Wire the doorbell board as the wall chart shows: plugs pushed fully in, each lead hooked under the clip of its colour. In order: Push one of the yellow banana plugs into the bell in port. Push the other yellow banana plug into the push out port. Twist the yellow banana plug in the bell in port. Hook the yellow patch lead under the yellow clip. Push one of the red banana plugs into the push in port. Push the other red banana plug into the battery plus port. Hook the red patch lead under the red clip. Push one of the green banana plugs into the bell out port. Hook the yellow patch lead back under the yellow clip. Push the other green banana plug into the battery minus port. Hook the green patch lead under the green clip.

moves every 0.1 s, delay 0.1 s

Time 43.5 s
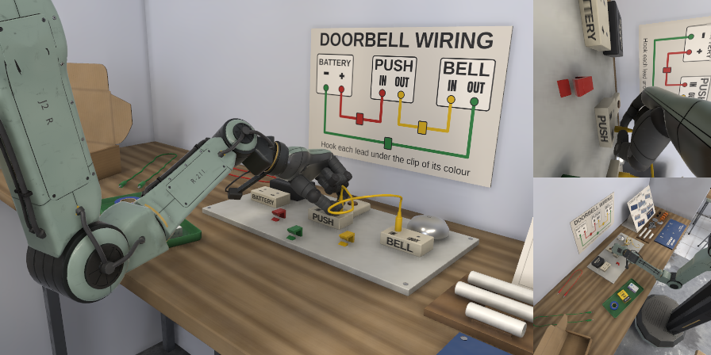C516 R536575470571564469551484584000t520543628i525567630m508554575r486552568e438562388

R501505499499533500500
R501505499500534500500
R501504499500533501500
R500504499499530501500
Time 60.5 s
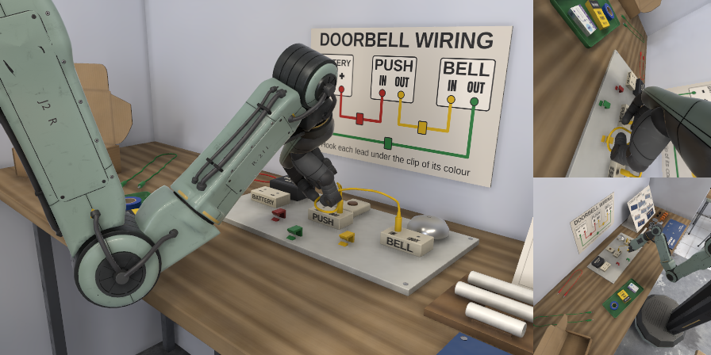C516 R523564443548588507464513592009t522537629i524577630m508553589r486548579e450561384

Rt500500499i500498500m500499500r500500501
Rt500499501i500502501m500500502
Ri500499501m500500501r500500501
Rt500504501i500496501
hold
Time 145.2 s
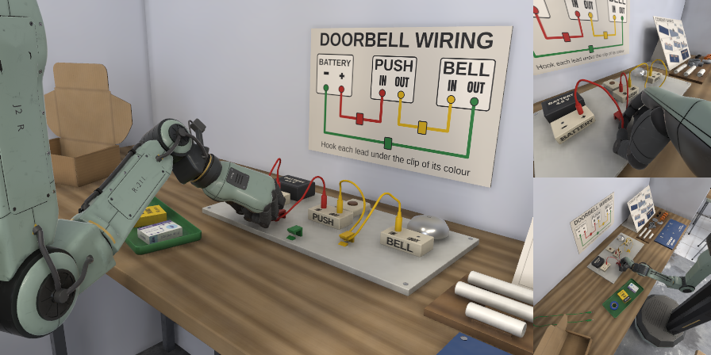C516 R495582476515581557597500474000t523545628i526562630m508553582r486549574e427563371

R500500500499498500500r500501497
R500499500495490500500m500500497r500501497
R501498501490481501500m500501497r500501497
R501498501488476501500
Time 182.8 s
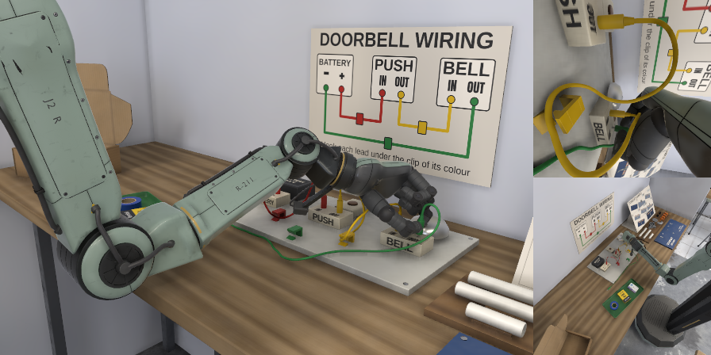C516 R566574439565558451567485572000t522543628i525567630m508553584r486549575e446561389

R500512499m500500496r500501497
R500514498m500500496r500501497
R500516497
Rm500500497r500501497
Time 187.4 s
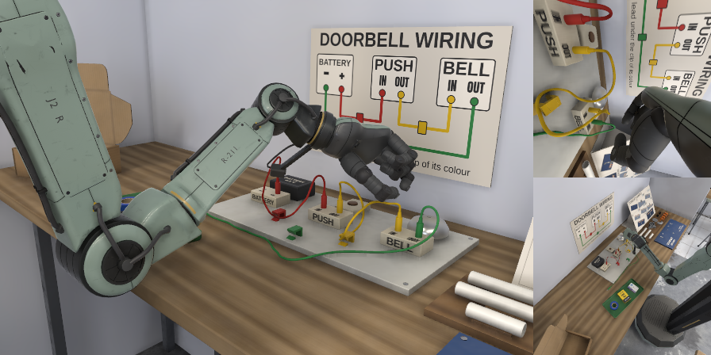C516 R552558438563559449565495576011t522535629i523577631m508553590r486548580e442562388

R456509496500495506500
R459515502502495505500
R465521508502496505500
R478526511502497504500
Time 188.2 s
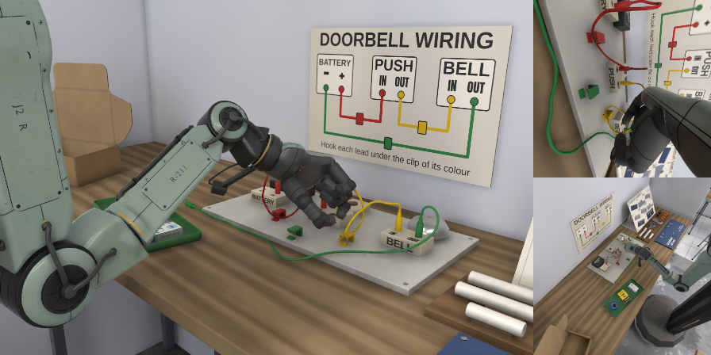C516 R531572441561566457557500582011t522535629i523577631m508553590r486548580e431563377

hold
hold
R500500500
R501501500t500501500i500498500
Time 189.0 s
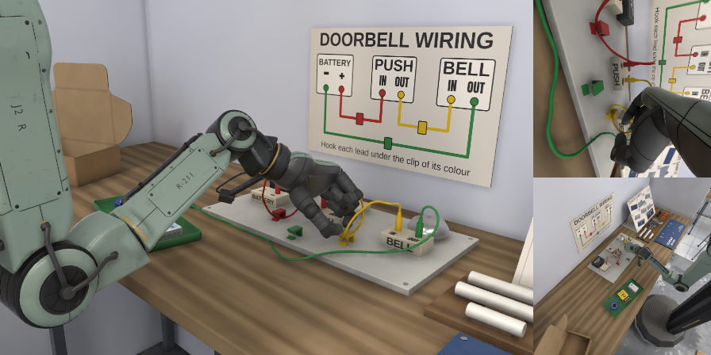C516 R534576440561567457557500582007t522537628i524575629m508552588r486548578e431563377

R503504497t500503499i500497499m500500497r500501498
R501501499t500499500i500501500m500500501r499500501
Rt500500501
Ri500500501
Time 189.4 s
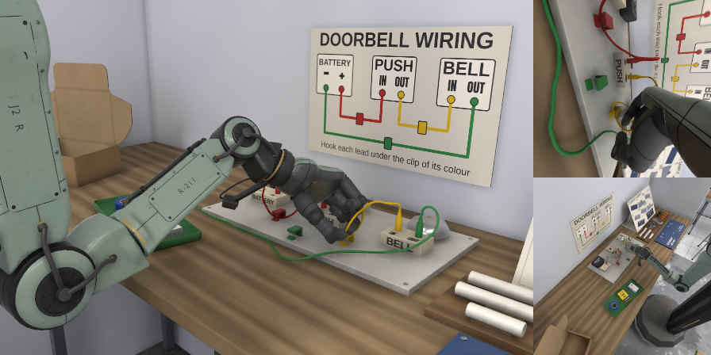C516 R535577439561567457557500582005t522539627i524573629m508552586r487549577e431563376

Rt500504501i500496501r500500501
Rt500505500
Ri501495500
Rt500503500i501495500
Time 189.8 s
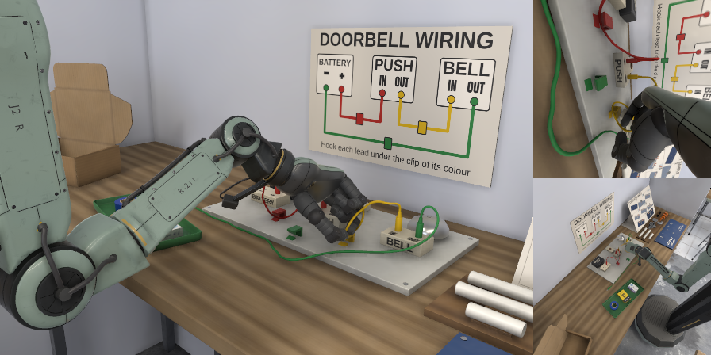C516 R535577439561567457557500582002t522541629i524571631m508552589r486548580e431563376

Rt500503500i501495500
Rt500503500i500495500
Rt500504500i500495500
Rt500504500i500495500
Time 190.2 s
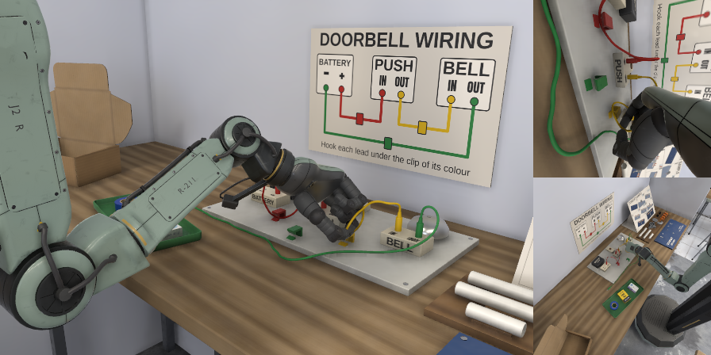C516 R535577439561567457557500582000t522544629i525566631m508552589r486548580e431563376

Rt500505500i501495499
Rt500506499i501494498
Rt501504498i501496498r500500499
Rt501506496i501493496m500500497r500500497
Rt502508495i502491495m500500496r500500496
Rt501508495
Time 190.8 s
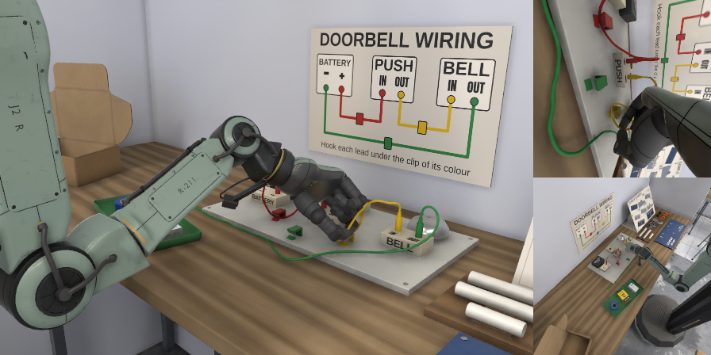C516 R535577439561567457557500582000t522545630i525564632m508552589r486548579e431563376

Rm500500496r500500497
Ri501492495m500500496r500500497
Rm500500496r500500497
Rm500500496r500501497
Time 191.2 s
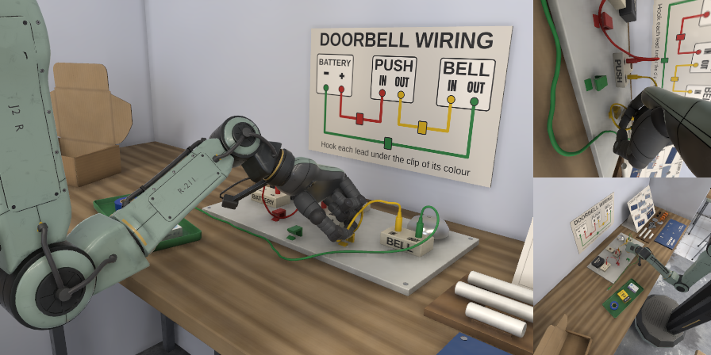C516 R535577439561567457557500582000t523545629i526563631m508552583r486549575e431563376

R500501500501500501500m500500496r500501497
R501502499504502506500r500501497
R502503497508504511500m500501497r500501497
R503503496510505513500r500501497
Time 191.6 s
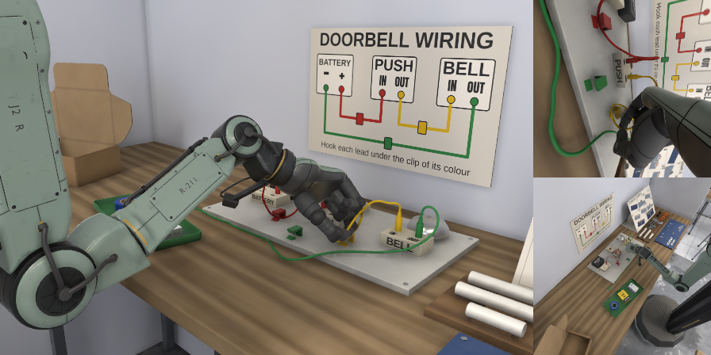C516 R535578438558571459558500581000t522545629i525563631m508552579r486550571e431563377

R503503497511505514500m500501498r500501498
R503504499511505514500m500501498r500502498
R503506501512506514500
R503507501513507515500
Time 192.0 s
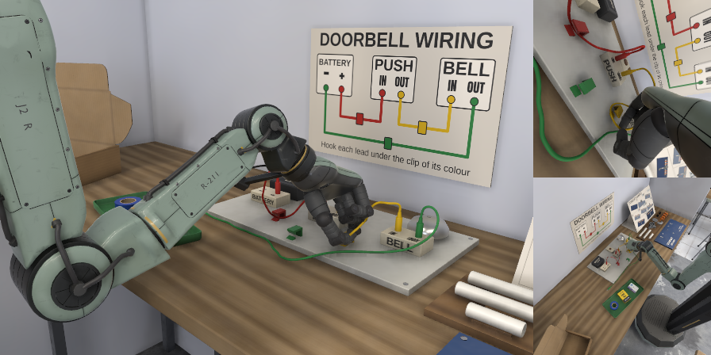C516 R535580438539586468564500577000t522545629i525563631m508554576r486551568e436563380

R503506501512506514500
R503503501507504508500
R501501500
hold
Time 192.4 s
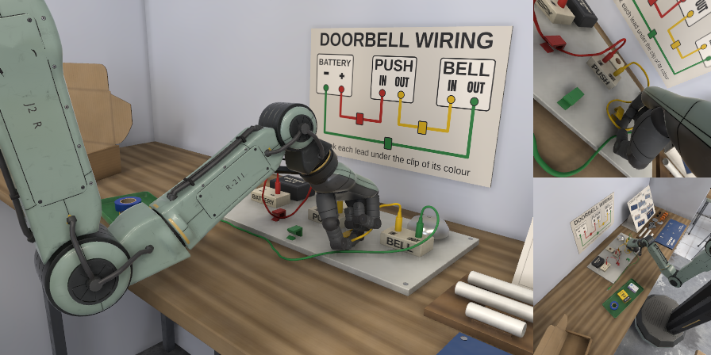C516 R536583439519596480570500571000t522545629i525563631m508554575r486552567e441562382

hold
hold
hold
R504501504
R508503508
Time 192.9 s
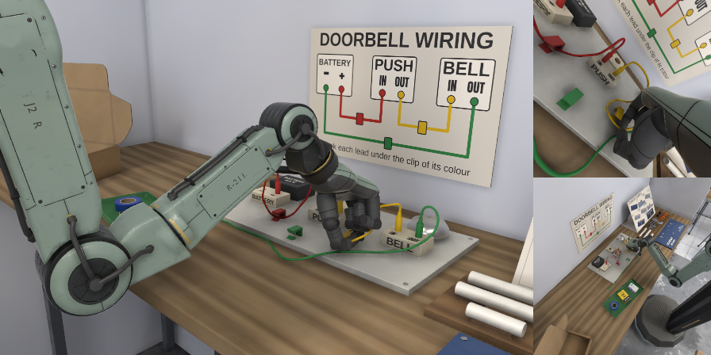C516 R535583439519596480571500571000t522545629i525563631m508554575r486552567e441562382

R509502509501502500500
R509501509501504500500
R510500509500504500500
R509500508500504500500
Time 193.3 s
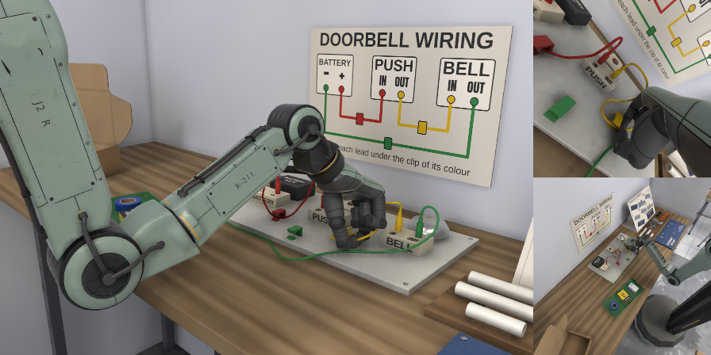C516 R539584442519596480573500569000t522545629i525563631m508554575r486552567e444562385

R505500505500503500500
hold
hold
hold
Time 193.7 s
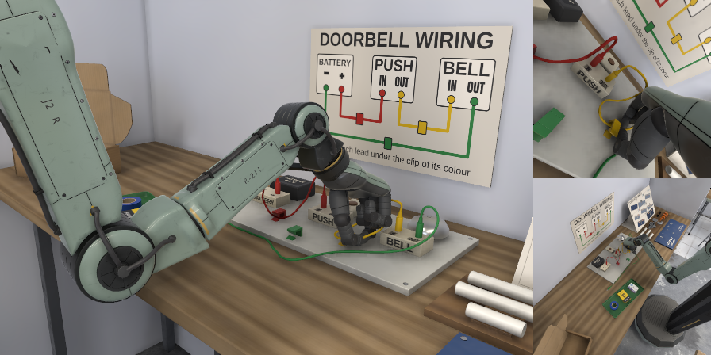C516 R541584445518596479575500566000t522545629i525563631m508554575r486552567e447561387

R500494500496496496500
R499489500492492492500
R498489499491492492500
R497491498493492493500
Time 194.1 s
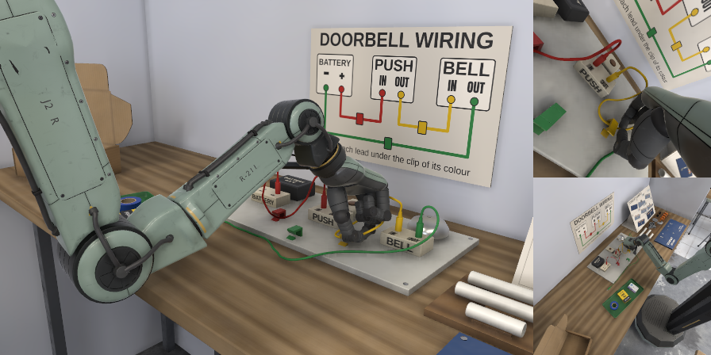C516 R542582444525594475571500570000t522545629i525563631m508554575r486552567e446561387

R497492498494492493500
R498493497494493494500
R498496498497496497500
R499499500499498499500
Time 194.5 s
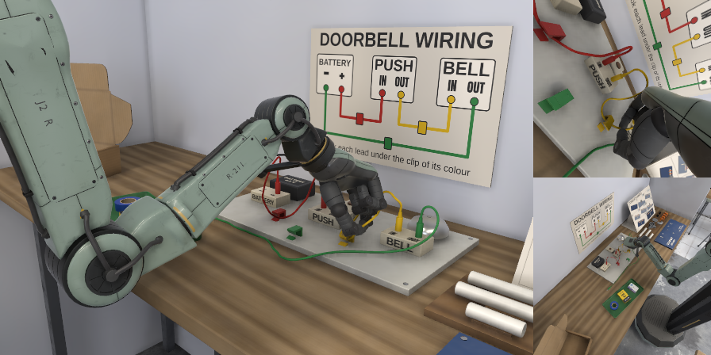C516 R541578443538587469563500578000t522545629i525563631m508554575r486552567e443562386

Rt500504497i500498497m500499504r500498503
Rt500497499i499507499m500498509r500499506
Rt500492500i498512500m500501510r500496509
Rt500490501i498513500m499500511r500499507
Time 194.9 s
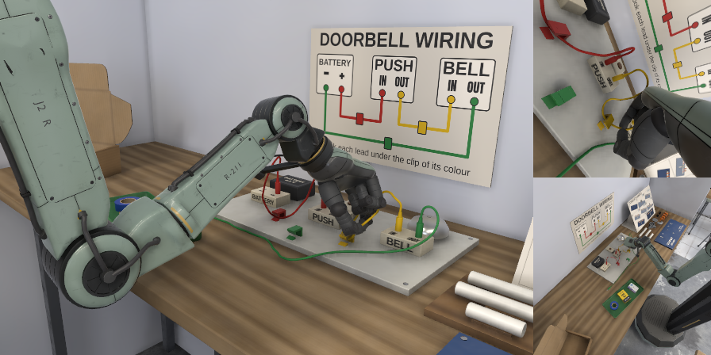C516 R541578443539587469561500579000t522545628i525565630m508553579r486551570e442562385

Ri499510500r500499506
Rt500497500i499506499m500499504r500500504
hold
R499498500500500499500i500501500
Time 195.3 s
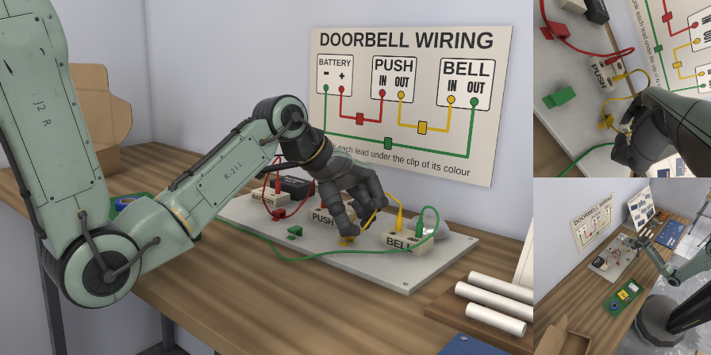C516 R541578443539587469561500579011t522536629i523579630m508553590r486549579e442562385

R493493501497497496500i500498501r500500501
R487488501494495493500i500497501
R482484500494496492500t500501500i500497500
R477480498496497494500i500498500
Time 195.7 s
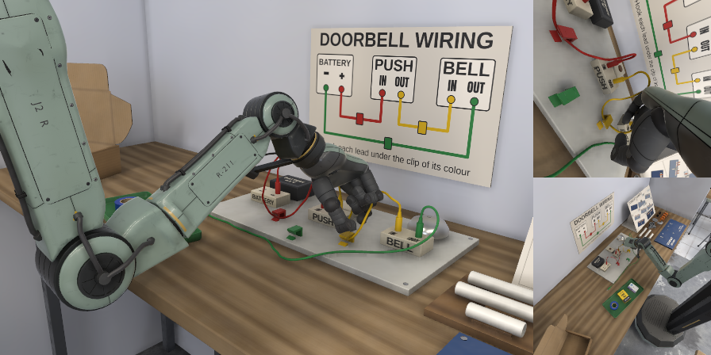C516 R537574443547582467558500582010t522536629i523577631m508553590r486549580e438563383

R471476494498498497500i500498500
R469475491i500499500
R480484493
R493495497
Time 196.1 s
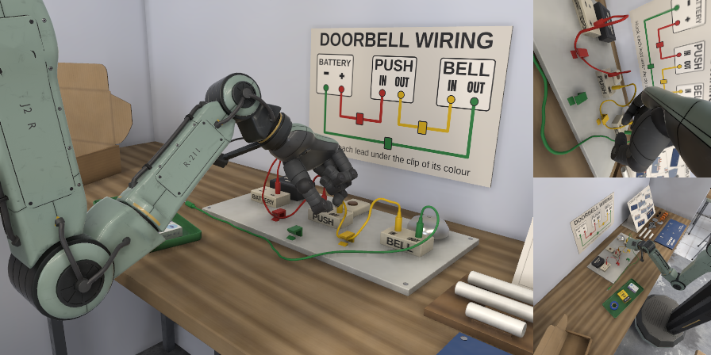C516 R527564441552579466555499583008t522537629i524576631m508552590r486549580e434563380

Ri500501500
hold
R498500501t500498500i500502500
R488498505502501502500
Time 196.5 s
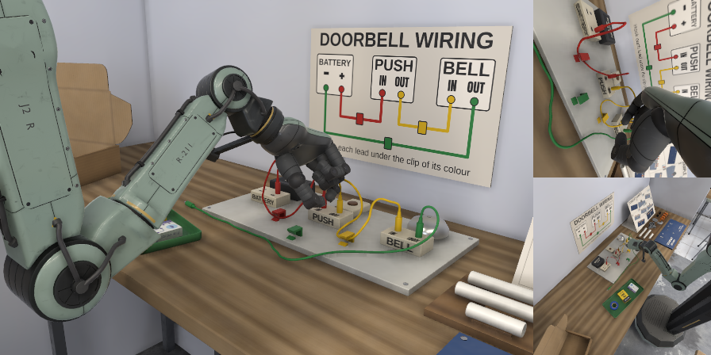C516 R525563440551579466556500583008t522537629i524576631m508552590r486549580e434563380

R476498511504502505500
R467499518507503508500
R463499523510505510500
R461500526512506513500
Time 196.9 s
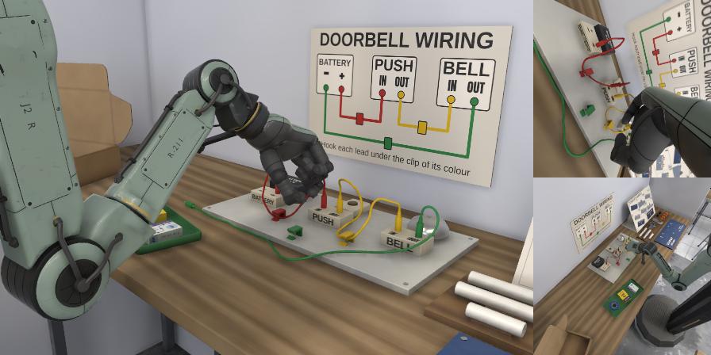C516 R515563445545584470558498581011t522535628i524578631m508552590r486549580e433563380

R461501528514506515500
R463502529515506516500
R464503530516507517500
R464504530516507518500
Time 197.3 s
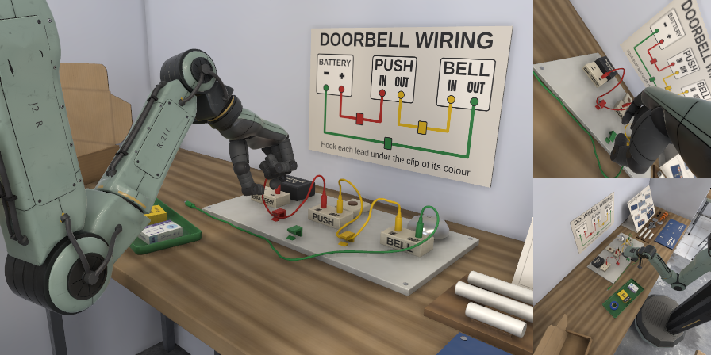C516 R497564458524596485566495575011t522535628i524578631m508552590r486549580e434563383

R464505530516507518500
R465507531516507517500
R466509533516506516500
R467511534514506515500
